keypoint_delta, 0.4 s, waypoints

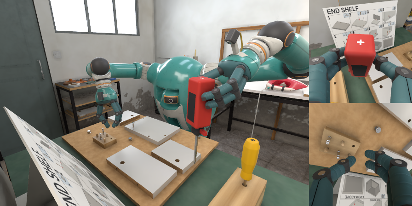R -185 288 602, 14 96 -25, 96 -19 -19, 17, tips 0 -18 145, 12 16 147, -12 16 146. L 100 102 342, -80 50 -33, -38 0 92, 35, tips 0 26 145, 12 -27 146, -12 -27 146. Base. Camera 391, -1 32 95, 100 3 0

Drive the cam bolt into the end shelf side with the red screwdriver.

R470517463507500500516501531t500500500i500501500m500500500 L458493558502500539471500561t500469486i500526491m500526491
